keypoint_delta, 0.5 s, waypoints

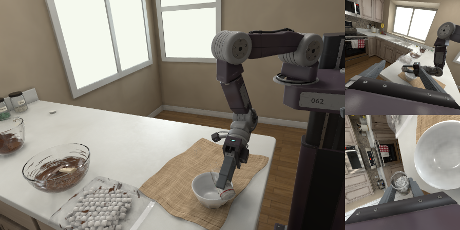R 103 487 533, -44 45 -77, 19 89 41, 42. L 400 268 466, -97 25 4, 4 0 100, 110. Camera 613, -3 42 91, 100 8 0

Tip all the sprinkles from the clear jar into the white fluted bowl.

R494514507489476505510459465 L500500500500500500500500500
